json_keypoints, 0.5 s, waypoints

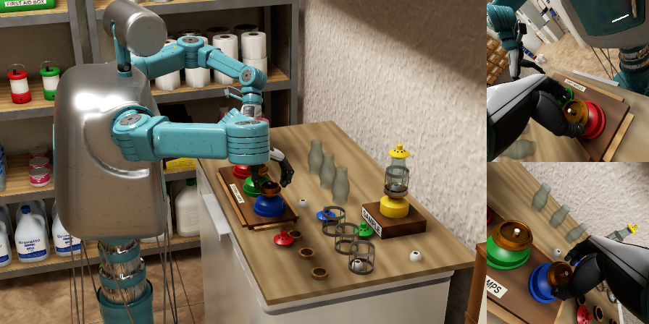R 430 -156 120, 0 -1 -100, 100 1 0, 60, tips 15 8 125, 21 83 126, 3 83 125. L 425 83 121, 0 1 -100, 36 93 1, 60, tips 16 -8 125, 22 -83 126, 4 -84 125. Base. Camera -38 -1675 957, 22 87 -44, 97 -26 -2
{"right": {"points": [430.3, -155.1, 239.5, 390.1, -156.5, 119.6, 470.1, -155.5, 119.5], "thumb": [14.6, 8.1, 124.6], "index": [21.2, 83.4, 125.7], "middle": [3.1, 82.8, 125.0]}, "left": {"points": [424.7, 81.2, 240.8, 439.0, 120.2, 121.3, 410.6, 45.6, 120.2], "thumb": [15.8, -8.5, 124.6], "index": [21.6, -83.0, 125.5], "middle": [3.6, -83.6, 124.5]}, "base": [0.0, 0.0, 0.000]}

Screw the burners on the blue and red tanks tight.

{"right": {"points": [428.2, -155.5, 238.6, 397.9, -183.9, 118.9, 456.9, -128.1, 118.3], "thumb": [14.5, 8.7, 124.5], "index": [21.2, 84.7, 125.7], "middle": [4.1, 84.0, 125.6]}, "left": {"points": [426.4, 81.8, 240.1, 409.1, 118.7, 120.2, 442.8, 45.4, 120.0], "thumb": [15.4, -9.2, 124.6], "index": [21.6, -84.6, 125.5], "middle": [3.6, -84.6, 125.5]}, "base": [-0.2, 0.2, 0.000]}
